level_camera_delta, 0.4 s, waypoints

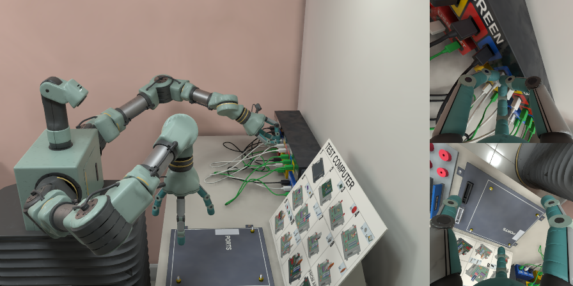R -82 640 960, 0 100 0, -3 0 100, 142, tips 0 -82 147, 71 41 147, -71 41 147. L 234 693 1577, 81 59 3, 59 -81 4, 5, tips 0 4 140, 13 -4 144, -12 -4 143. Base. Camera 805, 0 41 91, 100 0 0

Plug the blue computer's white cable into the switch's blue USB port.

R501501500 L510502500501500500499t500493495i475511484m524511484 B500500500
